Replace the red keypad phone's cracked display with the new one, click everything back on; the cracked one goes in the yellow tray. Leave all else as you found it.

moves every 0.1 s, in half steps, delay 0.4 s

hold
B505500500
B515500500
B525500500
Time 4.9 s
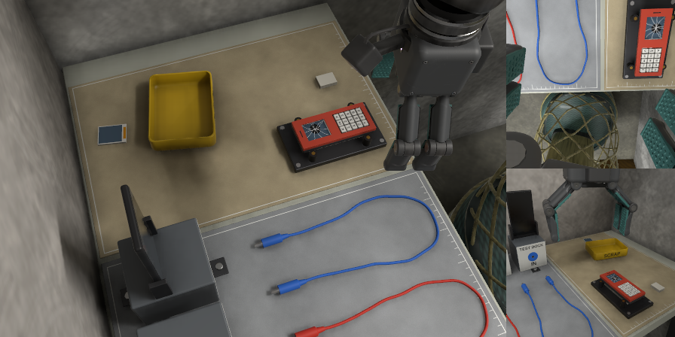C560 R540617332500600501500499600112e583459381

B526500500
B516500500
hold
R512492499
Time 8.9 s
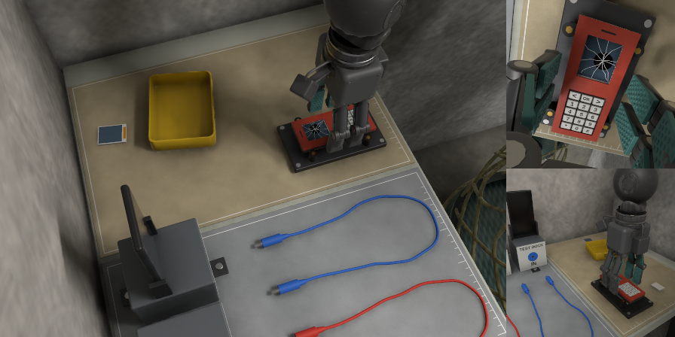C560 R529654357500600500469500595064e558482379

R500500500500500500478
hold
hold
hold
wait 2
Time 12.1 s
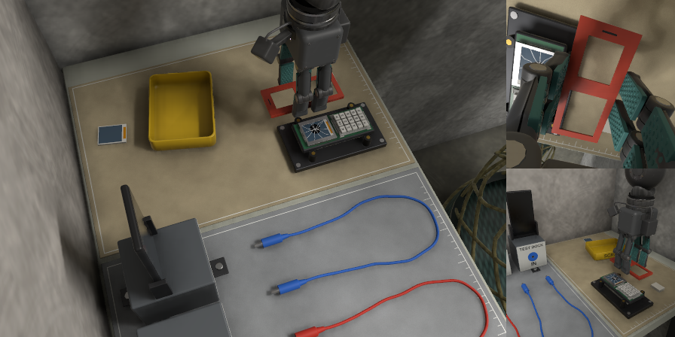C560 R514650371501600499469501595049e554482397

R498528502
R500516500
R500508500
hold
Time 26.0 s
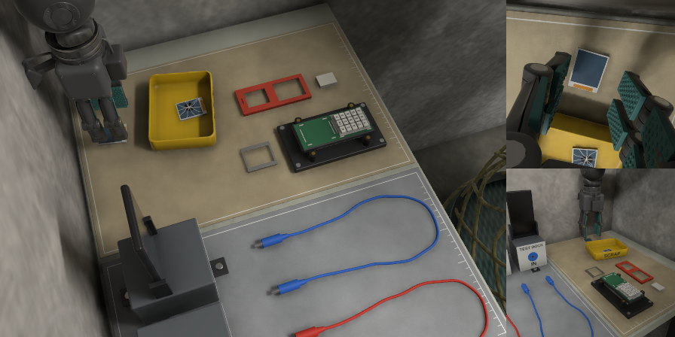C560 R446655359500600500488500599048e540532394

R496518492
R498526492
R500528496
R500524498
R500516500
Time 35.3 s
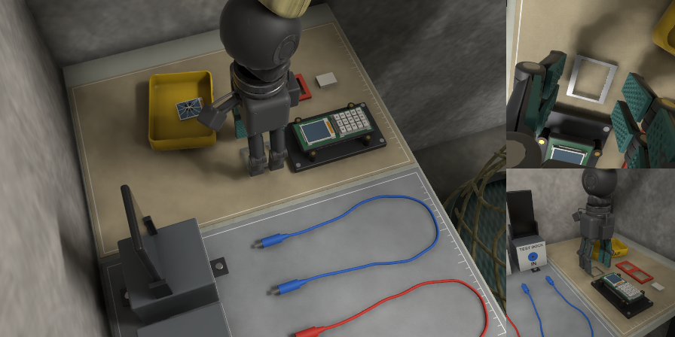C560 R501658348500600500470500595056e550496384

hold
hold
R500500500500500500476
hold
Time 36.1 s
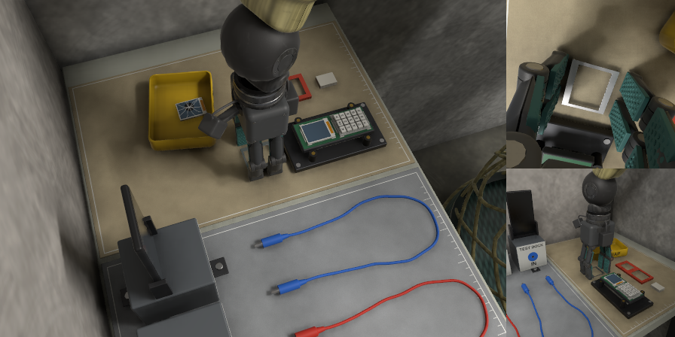C560 R501662348500600501470499595041e549499383

R504472500
R514450505e513456517
R533438510
R555448517
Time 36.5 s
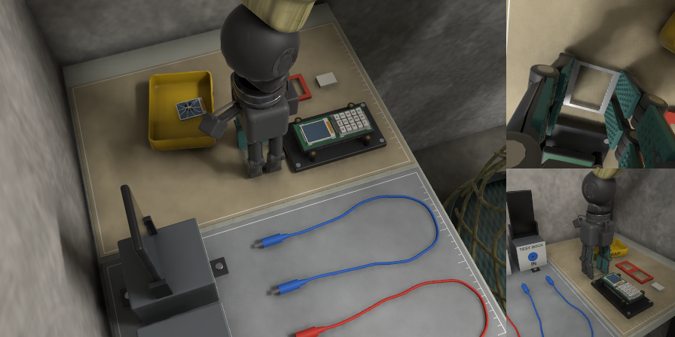C560 R502661348500600500470500595041e549498383

R573470520
R575492522
R567504521
R547512514
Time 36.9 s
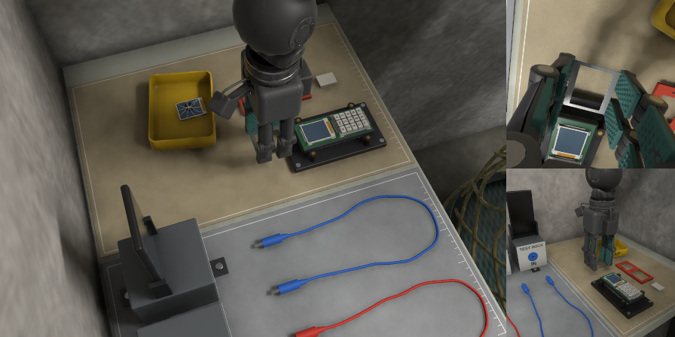C560 R508650350500600500470500595041e554486385

R524512507
R510508501
hold
hold
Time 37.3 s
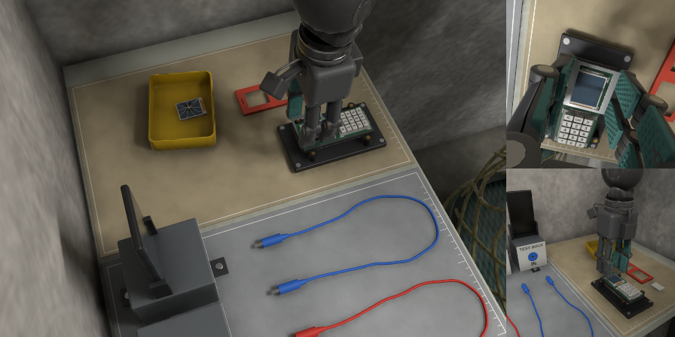C560 R522650354500600500470500595041e557480382

hold
R500508500
R500516502500498500500
R500520500
R498520500
R500520500
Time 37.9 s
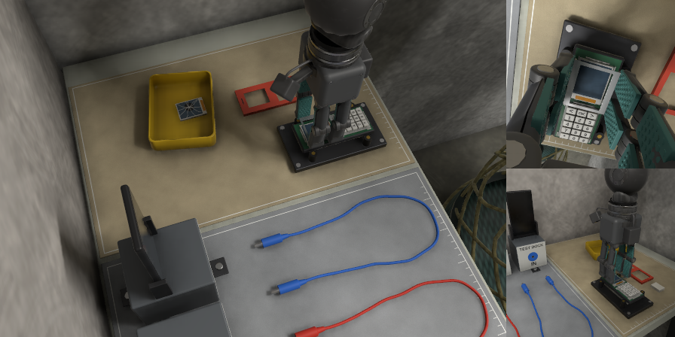C560 R523651354500600500470500595041e557482381

R500524500
R500526500
hold
R500526500498500500500
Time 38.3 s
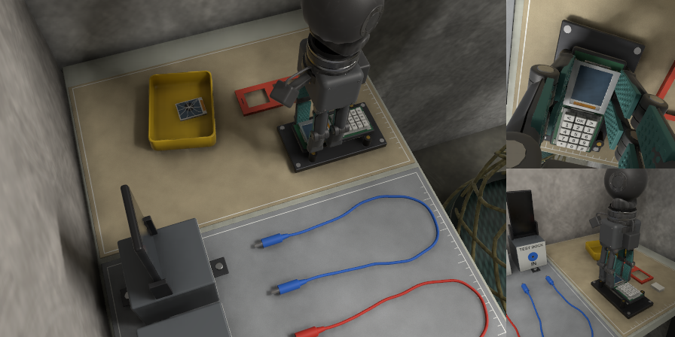C560 R523654355500600500469500595041e556484380

hold
R500524500
R500520500
R500512500
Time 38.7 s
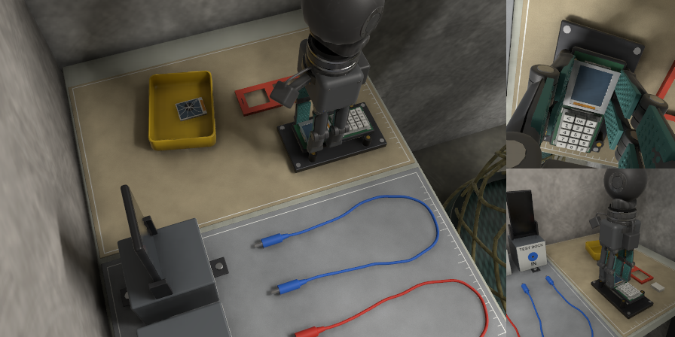C560 R523654355500600501469499595041e556484380

R500508500
R500502500
R500500498
R500496498
hold
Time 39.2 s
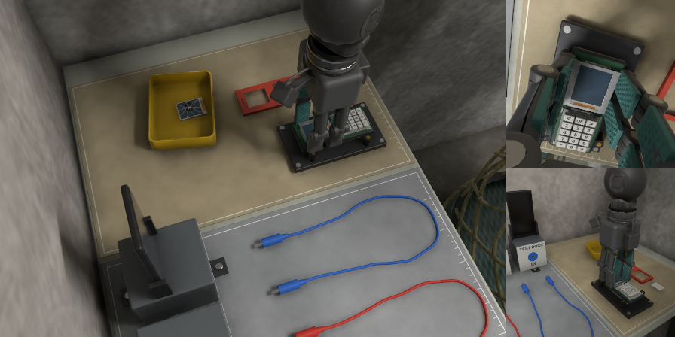C560 R523654355500600501469499595041e556484380

hold
R500496500498500500512
hold
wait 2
R500492502
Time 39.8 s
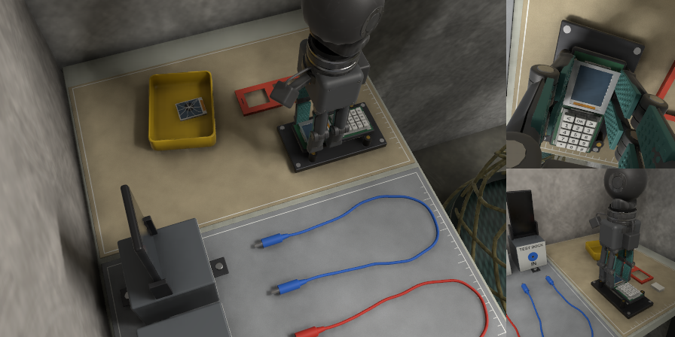C560 R523654355500600501469500595041e556484380

R496476504
R485466519
R470466546
R453476569500500500511
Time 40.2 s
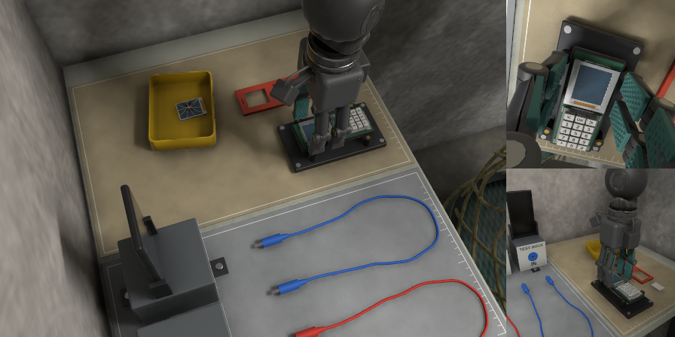C560 R523653355500600500469500595053e556483381

R442492583
R446512579
R459534560e475540553
R474542535e477542527
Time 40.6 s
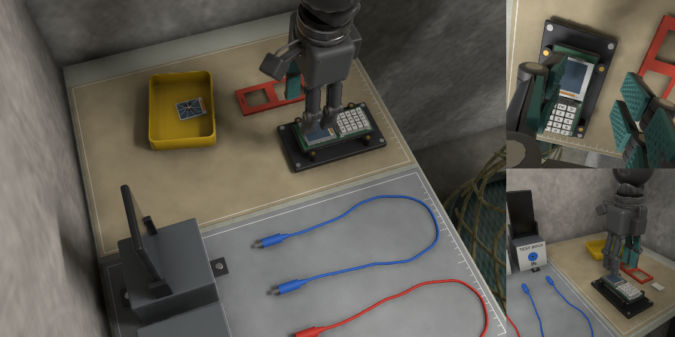C560 R517646363500600500469500595054e556479392

R489538515e484534505
R498524504e492520492
R500510500e498508492
Re500500496
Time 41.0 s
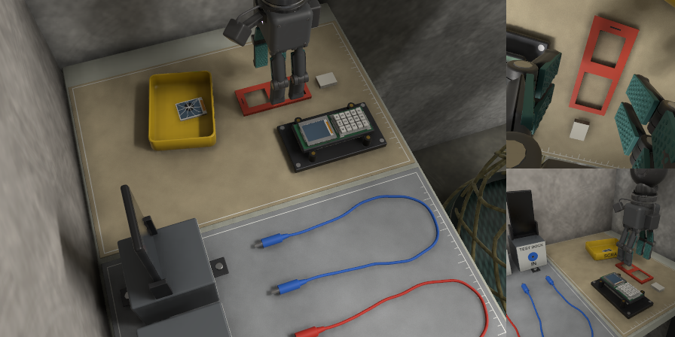C560 R509651376501600499469501595064e553483403

hold
hold
R502508498500502500500
R502516500
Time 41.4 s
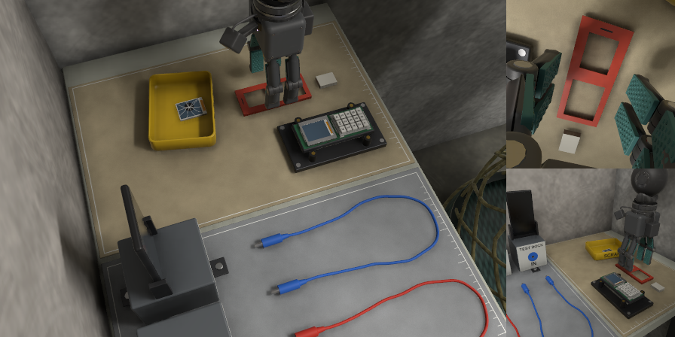C560 R508655377500600500469500595064e550488404

R500524500
R500526500
R500522500
R500512500
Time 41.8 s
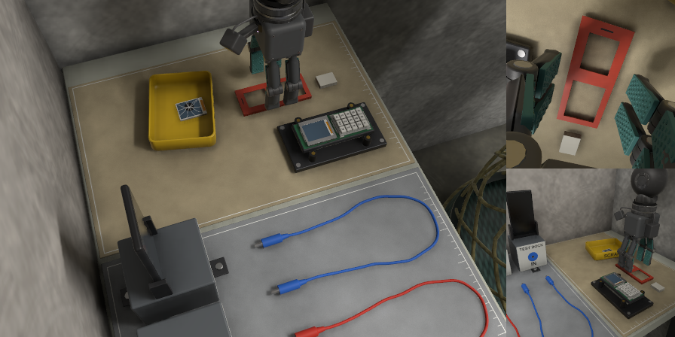C560 R508657377500600500470500595064e550490403

R502506500
hold
R500500500
hold
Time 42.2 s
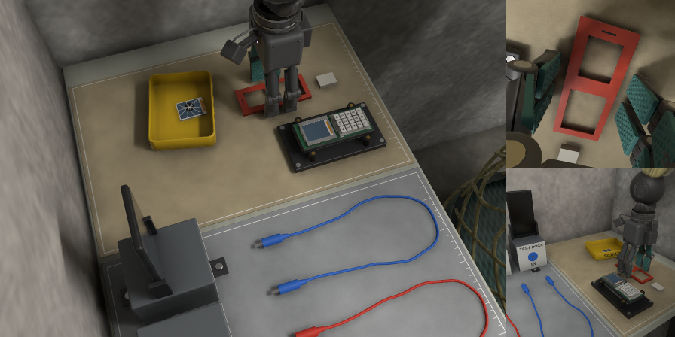C560 R508661377500600500470500595064e548493402

R500500500500500500477
hold
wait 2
R500498498
R502484498
